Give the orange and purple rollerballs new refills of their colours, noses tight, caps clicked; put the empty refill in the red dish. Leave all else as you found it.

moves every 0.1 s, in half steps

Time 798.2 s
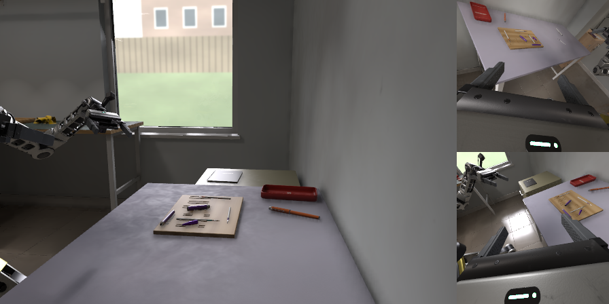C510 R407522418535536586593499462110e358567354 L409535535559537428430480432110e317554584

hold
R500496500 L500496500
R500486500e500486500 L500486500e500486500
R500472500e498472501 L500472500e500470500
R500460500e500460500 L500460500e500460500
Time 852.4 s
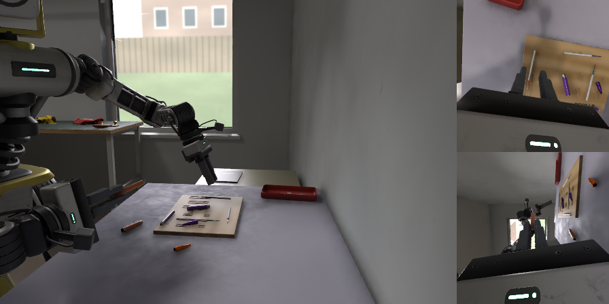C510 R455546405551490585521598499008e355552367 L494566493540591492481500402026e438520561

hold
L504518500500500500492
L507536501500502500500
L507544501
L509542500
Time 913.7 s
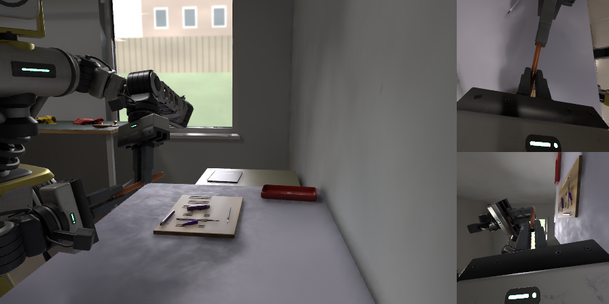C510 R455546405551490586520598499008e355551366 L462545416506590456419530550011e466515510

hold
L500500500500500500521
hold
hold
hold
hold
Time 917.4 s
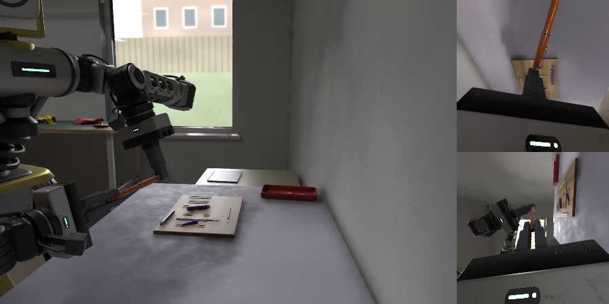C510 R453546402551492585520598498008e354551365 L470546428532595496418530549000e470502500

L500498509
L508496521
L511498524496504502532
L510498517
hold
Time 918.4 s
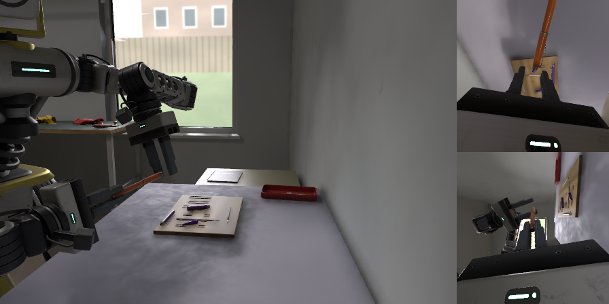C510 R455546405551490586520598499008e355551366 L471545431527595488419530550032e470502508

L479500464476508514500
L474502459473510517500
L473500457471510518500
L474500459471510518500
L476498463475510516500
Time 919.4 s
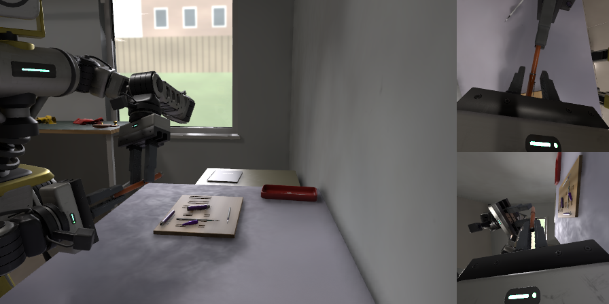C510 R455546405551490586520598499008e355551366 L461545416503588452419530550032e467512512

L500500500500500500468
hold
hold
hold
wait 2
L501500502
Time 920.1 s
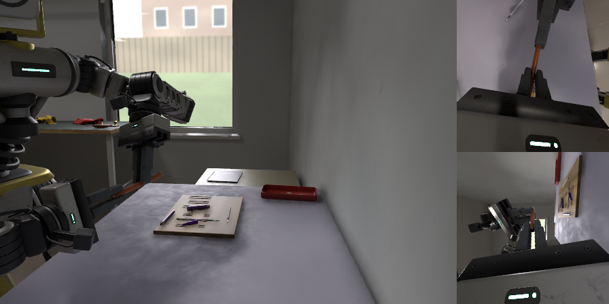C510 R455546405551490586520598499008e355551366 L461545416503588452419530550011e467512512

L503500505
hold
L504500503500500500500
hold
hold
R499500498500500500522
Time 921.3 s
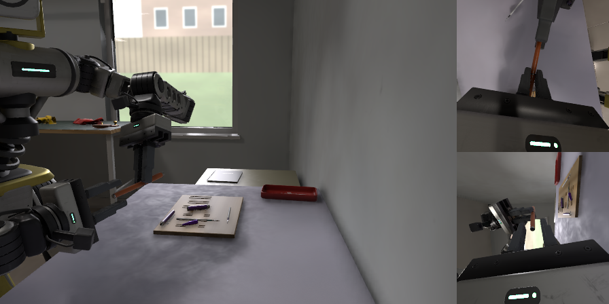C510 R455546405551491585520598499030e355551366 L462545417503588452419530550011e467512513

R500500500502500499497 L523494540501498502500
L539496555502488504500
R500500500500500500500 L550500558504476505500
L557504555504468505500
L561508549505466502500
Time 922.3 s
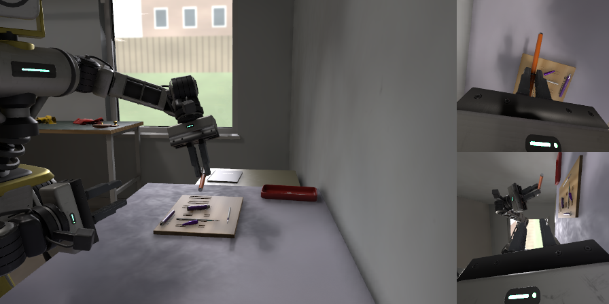C510 R455546405551490585520598499027e355552366 L493548442525590465404528503011e464510531

L568516537500464496500
L570516536498462496500
L570518536495462498500
L569520534494464501500
L569522534492466502500
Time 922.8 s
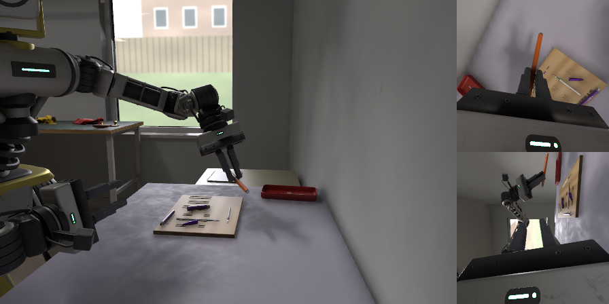C510 R455546405551490585520598499027e355552366 L512553452537589473409528469011e463511533

L567522530488466503500
L567524530487466506500
L566526528488466508500
L565528529486466509500
L562530528486468509500
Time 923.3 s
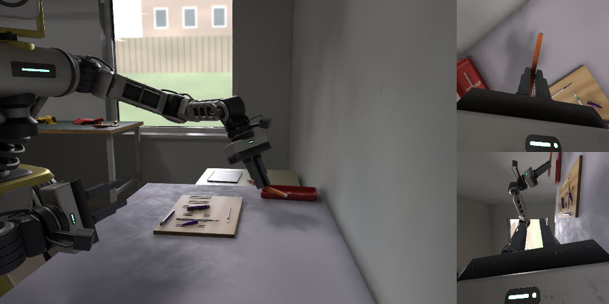C510 R455546405551490585520598499027e355552366 L530561460539589474423516439011e463514531

L561532527487468510500
L563536526486466509500
L559542523486466507500
L550548521487468506500
L539550517491470504500
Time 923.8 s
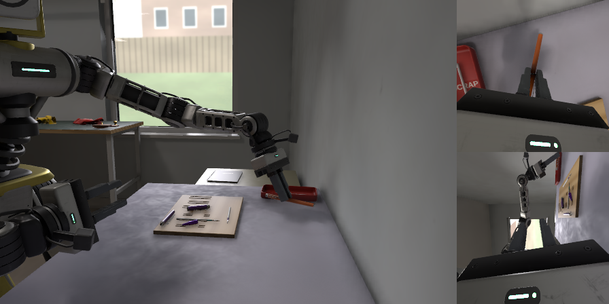C510 R455546405551490585520598499027e355552366 L545572466539589475444502417011e464516522

L524542509494478501500
L511532504497488499500
L503524501
L500520500500498500510
L500512500500500500500
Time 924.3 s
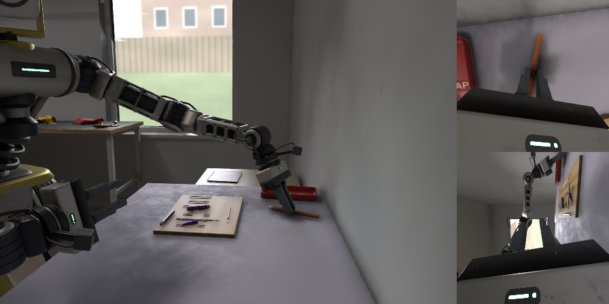C510 R455546405551490585520598499027e355552366 L547580467541588477451500413021e464519517

hold
hold
hold
hold
L497480499498496501500
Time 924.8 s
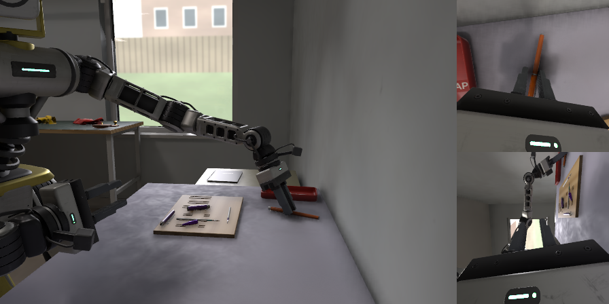C510 R455546405551490585520598499027e355552366 L547579467541588477451500413021e464519517

L493458499495490504511
L473444495488476512500
L450442488482460517500
L432448483479450516500
L420456480478448515500
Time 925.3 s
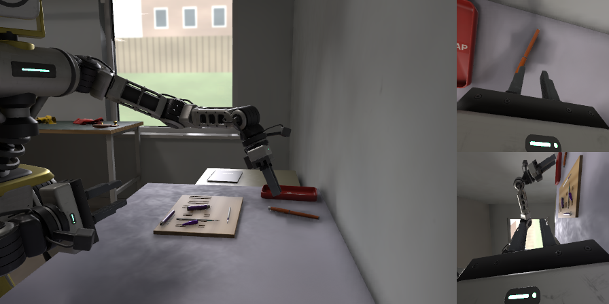C510 R455546405551490585521598499027e355552366 L536565464538589477482482403032e463518526

L413466479480448514500
L412472477480448514500
L409478476479448516500
L409482476478448519500
L410486478478450524500
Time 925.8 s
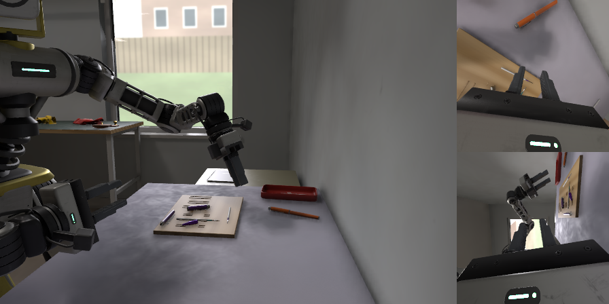C510 R455546405551490585521598499027e355552366 L512558459536590477532465412032e458522533

L410490478481452529500
L412494477482454533500
L414498476483456534500
L414500476484456536500
L415504478487458539500
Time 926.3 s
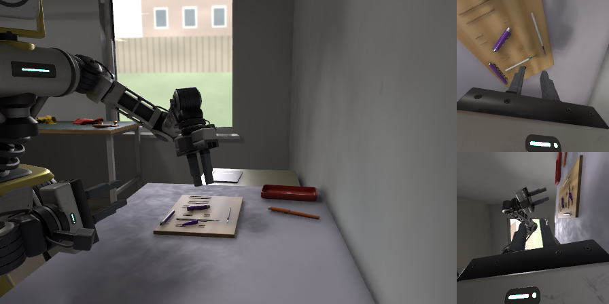C510 R455546405551490585520598499027e355552366 L488557453518595474575470441032e455529531

L415508480489458538500
L417512479491456537500
L422524479495456536500
L432534483497458532500
L456540490498468525500
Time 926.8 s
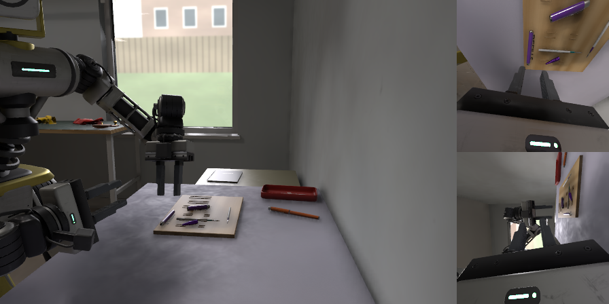C510 R455546405551490585520598499027e355552366 L468563448497596471597496477032e448538526

L480536496500480513500
L495522498501490506500
hold
hold
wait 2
L501518497500502500492
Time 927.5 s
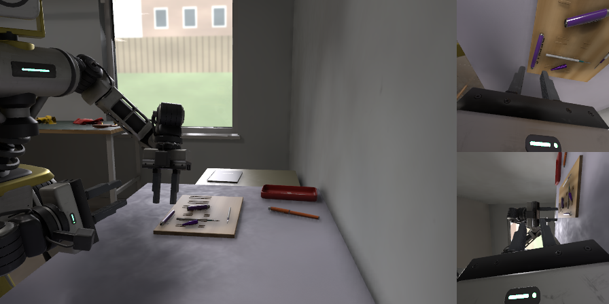C510 R455546405551490585520598499027e355552366 L466567447495596471599500483032e445541526

L499534494
L498544492500502500500
L498542492497502499500
L499534494
L498522496
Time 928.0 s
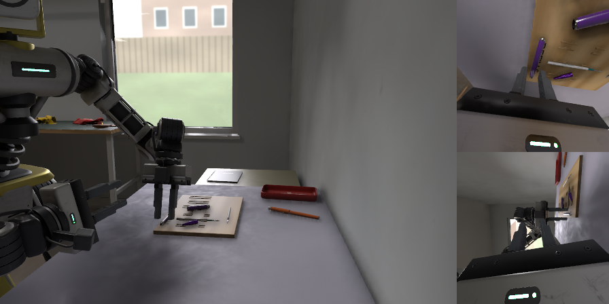C510 R455546405551490585520598499027e355552366 L466577446495595470598500481024e442543526

L499510498
hold
L500502500500500500476
hold
hold
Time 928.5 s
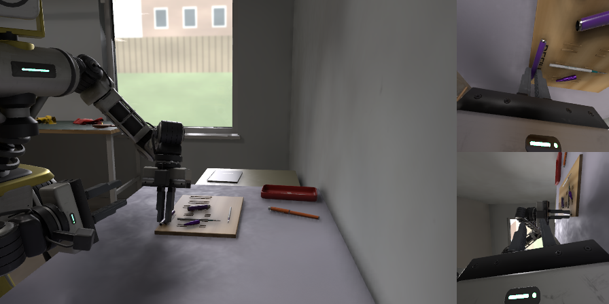C510 R455546405551490585521598499027e355552366 L466578445495595470598500481009e442544526

hold
hold
hold
hold
L502486499501504497500
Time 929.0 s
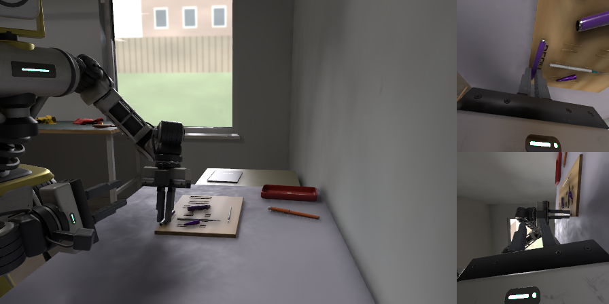C510 R455546405551490585521598499027e355552366 L466578445495595470598500481009e442544526

L502468499502512495500
L502462499504532485500
L502468499507554477500
L503472496508564474500
L504472494510566473500
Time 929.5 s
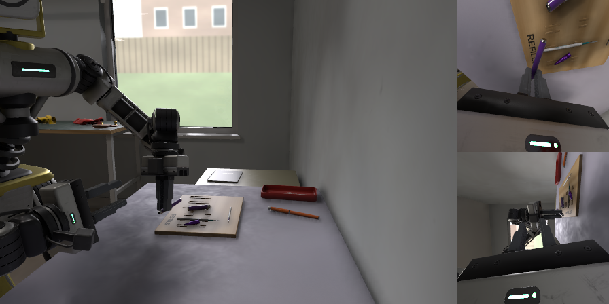C510 R455546405551490585520598499027e355552366 L467569445500597475584487448009e448538525

L504472494510566473500
L505472491510566473500
L504474489512566474500
L503474488513566476500
L503474488516566477500
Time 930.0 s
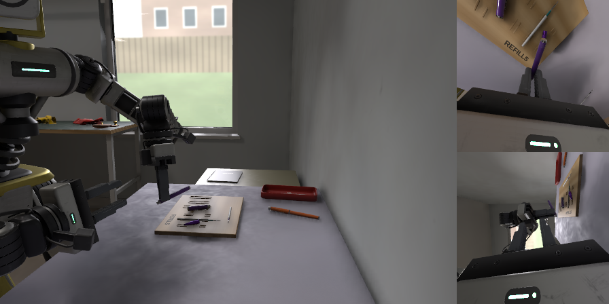C510 R455546405551490585520598499027e355552366 L468562442511598483533480408009e457530521

L502474486517566479500
L502476486519566480500
L502476486520566482500e530454475
L503476483521566484500e532442474
L503476483523564483500e527448468
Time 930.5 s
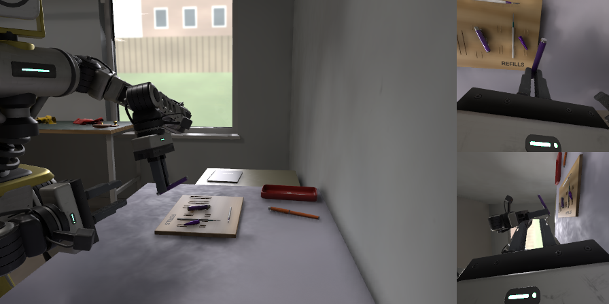C510 R455546405551490585520598499027e355551366 L468555438521597490469497405009e465518514

L500478482525564484500e525444464
L500478482529564486500e524438462
L500478482531564490500e518440458
L498480481532564492500e514436460
L498480481532564492500e509436454
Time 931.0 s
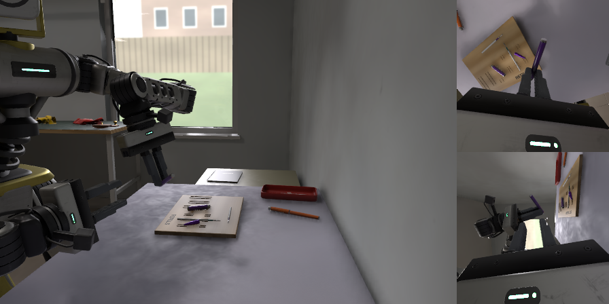C510 R455546405551490585520598499027e355551366 L468550434530595501422525442009e470502503

L500482480532562494500e504448456
L497484479535562495500e499446452
L496484478536562496500e495444447
L493486477537562498500
Re498500501 L493488477538562500500e487458449
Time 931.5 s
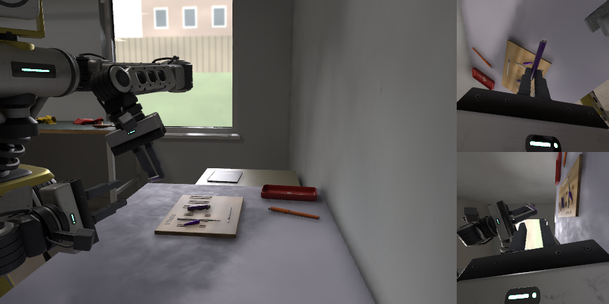C510 R455546405551490585520598499027e355552366 L467545428538592512408538505009e470488489

L492492477538560500500e482452449
L492494477534554502500
L489498476525536502500
L487500477513520500500
L491502486
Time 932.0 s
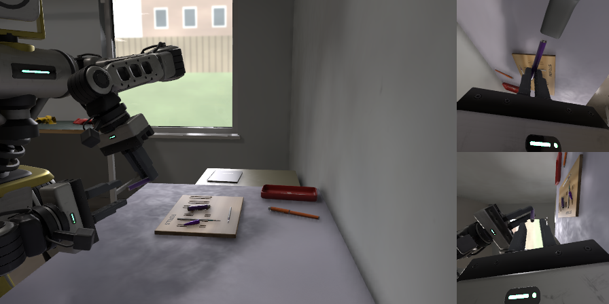C510 R455546405551490585521598499027e355552366 L465544422544588519419530550009e465481478

hold
L500500500500500500500
hold
L498500496
L491502486
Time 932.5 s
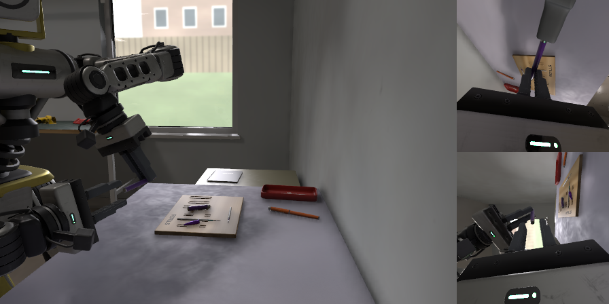C510 R455546405551490585520598499027e355552366 L464544421544588519420530551009e465481477

L483504473
L478504468
L482504471
L490502483
hold
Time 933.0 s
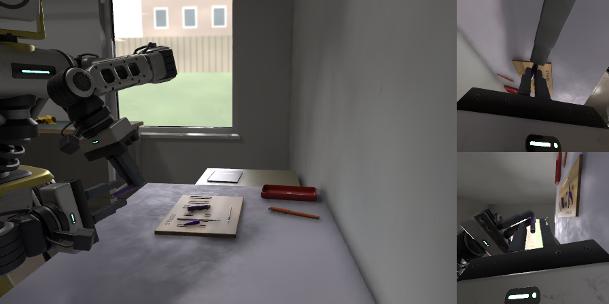C510 R455546405551490585520598499027e355552366 L460545414544588519419530551009e461483470

hold
R500500500500500500473 L500500500
hold
hold
hold
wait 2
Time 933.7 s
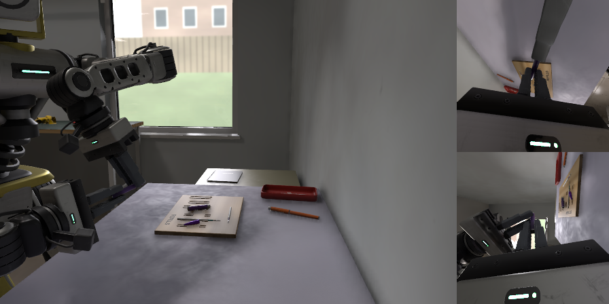C510 R455546405551490585521598499008e355552366 L460545414544588519419530551009e461483470

L500500500502500499517
hold
hold
hold
L498490501498500501500
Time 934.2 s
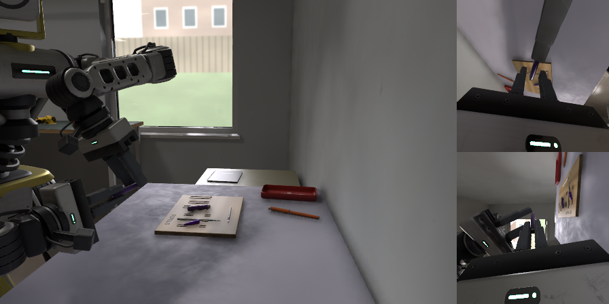C510 R455546405551490585520598499008e355552366 L460545414545587520420530551026e461483469

L492472502498498501500
L493460508488484499500e502460510
L500460513472464498500e511458528
L513470523463448497500
L524482528460444499500
